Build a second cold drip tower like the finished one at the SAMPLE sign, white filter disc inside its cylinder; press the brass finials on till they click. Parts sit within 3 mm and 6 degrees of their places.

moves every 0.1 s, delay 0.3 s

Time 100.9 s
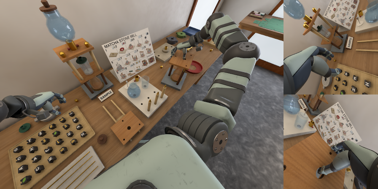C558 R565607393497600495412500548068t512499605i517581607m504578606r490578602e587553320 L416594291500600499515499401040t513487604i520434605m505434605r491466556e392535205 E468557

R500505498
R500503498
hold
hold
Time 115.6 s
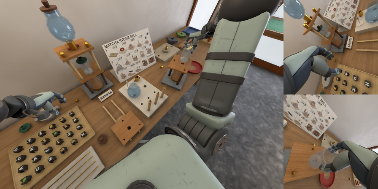C558 R576587387500600500464500593053t513508605i520575608m505571606r492536547e555517310 L416594291500600499515499401040t513487604i520434605m505434605r491466556e392535206 E468557

hold
R499499498
R498499498
Rt498519497
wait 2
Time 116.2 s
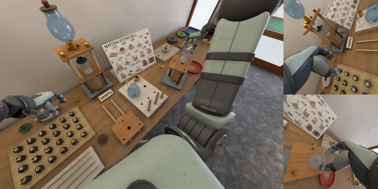C558 R576587387500600500464500593053t513508605i520575608m505571606r492536547e555517310 L416594291500600499515499401040t513487604i520434605m505434605r491466556e392535206 E468557

hold
hold
hold
Rt501519498
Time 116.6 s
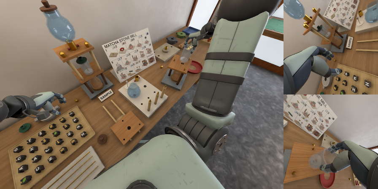C558 R575587387500600500464500593053t512508605i520575608m505572606r492536547e554517310 L416594291500600499515499401040t513487604i520434605m505434605r491466556e392535206 E468557

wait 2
R501501498501500501500
R502504497
R502506498
R501506498
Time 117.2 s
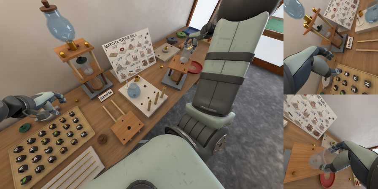C558 R575587387500600500464500593053t513508605i520575608m505572606r492536547e554517310 L416594291500600499515499401040t513487604i520434605m505434605r491466556e392535206 E468557

R500505498
R499504499
R499502499
hold
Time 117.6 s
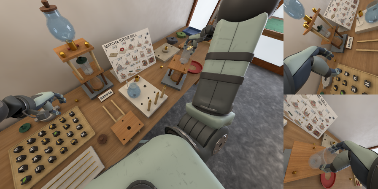C558 R576590387499600501464499593053t513508605i520575608m505572606r492536547e555518311 L416594291500600499515499401040t513487604i520434605m505434605r491466556e392535206 E468557

hold
R500499498
R500503498
R500507499
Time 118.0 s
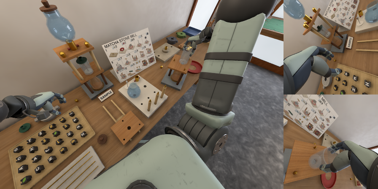C558 R576591387499600501464499593053t513508605i520575608m505572606r492536547e555519312 L416594291500600499515499401040t513487604i520434605m505434605r491466556e392535206 E468557

R500509499
R500508499
hold
hold
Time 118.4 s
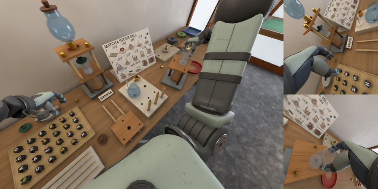C558 R576594387500600501464499593053t513508605i520575608m505572606r492536547e555520313 L416594291500600499515499401040t513487604i520434605m505434605r491466556e392535206 E468557

R500501498
hold
hold
Rt501514499m500488498
R500500499t500505500m500496500
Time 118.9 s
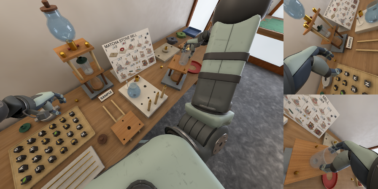C558 R576595387500600501464499593053t513508605i520575608m505572606r492536547e555520313 L416594292500600499515499401040t513487604i520434605m505434605r491466556e392535206 E468557

Rt500499500i500501500m500501500
R500499499
R501492498t500499500i500501500m500501500
R500484498i500501500
R499476498t500497500i500502500m500503500
R496473497501498500500t500493500i500505499m500508500r500499502
R485477494501496500500t500492500i500508498m500509499r500499504
R473485491500494500500i500508498m500506500r500499504
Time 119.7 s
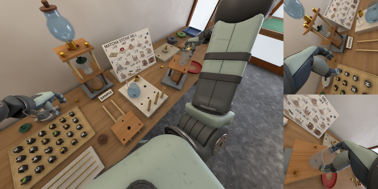C558 R576592387499600501464499593057t513506605i520576608m505574606r492536547e555519312 L416594291500600499515499401040t513487604i520434605m505434605r491466556e392535205 E468557

R460495488500492500500i500508498m500502500r500499505e473494495
R451503486500491499500r500499504
R448510485500491499500r500499504
R449515485500490500500i500501500r500500502
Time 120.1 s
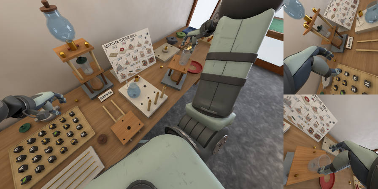C558 R568583385499600501458498591073t513498605i520584606m505582606r492535551e548514307 L416594292500600499515499401040t513487604i520434605m505434605r491466556e392535206 E468557

R450519485500490501500i500499500
R451520486500491501500
R452522487499491500500i500498500
R452524487499490500500i500498500
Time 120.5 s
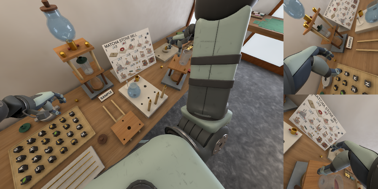C558 R549587379500600501447499585075t513497605i520587605m505582606r492534555e537513305 L416594292500600499515499401040t513487604i520434605m505434605r491466556e392535206 E468557

R453526487500490500500i500497500
R454526487500490500500
R454525487500489500500i500498500e473515502
R453526487500489500500
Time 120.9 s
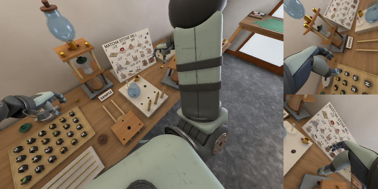C558 R527596374500600501436499577074t513497605i520585605m505582606r492534555e525515304 L416594291500600499515499401040t513487604i520434605m505434605r491466556e392535206 E468557

R453526488500489501500
R453524488500490501500
R454523488500490500500e481513499
R456522487500491500500e490508501
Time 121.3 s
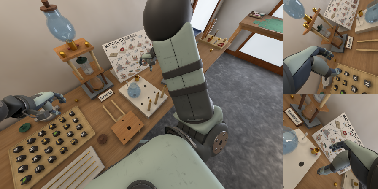C558 R507608369500600501424500566072t513497605i520582605m505582606r492534555e513521304 L416594291500600499515499401040t513487604i520434605m505434605r491466556e392535206 E468557

R462518489500493500500e499503503
R470513492500495501500e502502504
R479509494501497501500e500504503
R487507496
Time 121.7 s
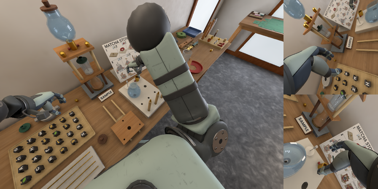C558 R485619363500600500415500553072t513497605i520581605m505582606r492534555e507526304 L416594291500600500515500401040t513487604i520434605m505434605r491466556e392535206 E468557

R494503497500499500500
hold
R501499500
hold
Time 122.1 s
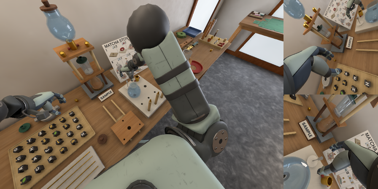C558 R476623361499600501413499549072t513497605i520581605m505582606r492534555e506527304 L416594291500600499515499401040t513487604i520434605m505434605r491466556e392535205 E468557

hold
Rt500499500i499501500m500495499
Rt500497500i497504500m499476493
Rt500494499i495506499m499462478
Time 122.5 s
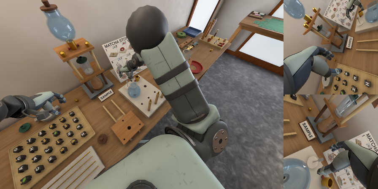C558 R476623361500600500413499549072t513497605i520581605m505582606r492534555e506527304 L416594291500600500515499401040t513487604i520434605m505434605r491466556e392535206 E468557

Rt500494499i494506499m500462462
Rt500495499m500477467
Rm500492478
Rm501498494
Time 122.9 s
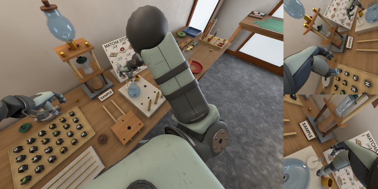C558 R476623361499600500413499549062t513492604i515587605m504545585r492534555e506527304 L416594291500600500515499401040t513487604i520434605m505434605r491466556e392535206 E468557

Rm500500496
hold
Rm500500498
hold
hold
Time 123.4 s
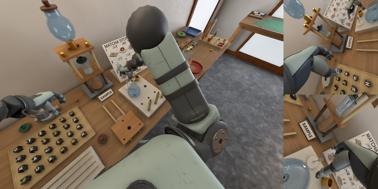C558 R476623361499600500413499549061t513489603i513587604m505537563r492534555e506527304 L416594291500600499515499401040t513487604i520434605m505434605r491466556e392535206 E468557

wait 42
Rt500506501i500499500
Rt500509501i500495501
Rt500512501i500493501
Rt500511501i500492500
Rt500511500i500493499
Rt500512500
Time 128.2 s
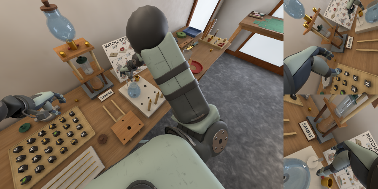C558 R476623361499600500413499549048t513498604i513580606m505537563r492534555e506527304 L416594291500600500515499401040t513487604i520434605m505434605r491466556e392535206 E468557

Rt500511500i500495499
Rt500504500i500493500
Rt500502500i500491500
Rt500502500i500496500
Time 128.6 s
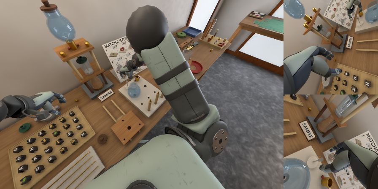C558 R476623361499600500413499549033t513509605i513573606m505537563r492534555e506527304 L416594291500600499515499401040t513487604i520434605m505434605r491466556e392535206 E468557

Ri500495500
Rt500499500i500499500
Rt500504499i500494499m500500499
Rt500502500i500499500m500499500
R501500499t500503500i500496500m500500499
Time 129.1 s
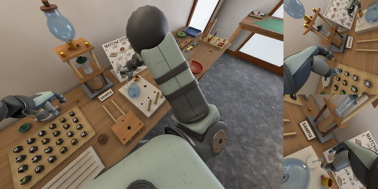C558 R476623361499600500413499549024t513514605i513564606m505537563r492534555e506527304 L416594291500600500515499401040t513487604i520434605m505434605r491466556e392535206 E468557

R501504499t500501500i500501500m500500501
R502509499
R502512499
R502513499t500499500
R501511499
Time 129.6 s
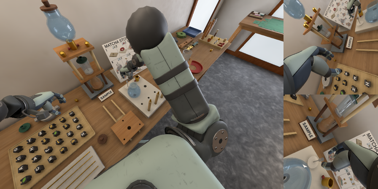C558 R476624361499600500413499549020t513517604i513561605m505536562r492534555e506527305 L416594291500600500515500401040t513487604i520434605m505434605r491466556e392535206 E468557

R501508499
R501505499
hold
hold
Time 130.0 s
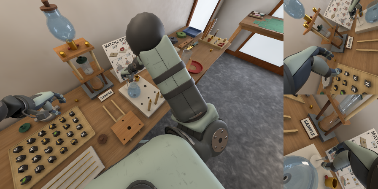C558 R476630361500600500413499549021t513516604i513563605m505537563r492534555e505530307 L416594291500600499515499401040t513487604i520434605m505434605r491466556e392535205 E468557

hold
hold
R502499500
hold
R502500500
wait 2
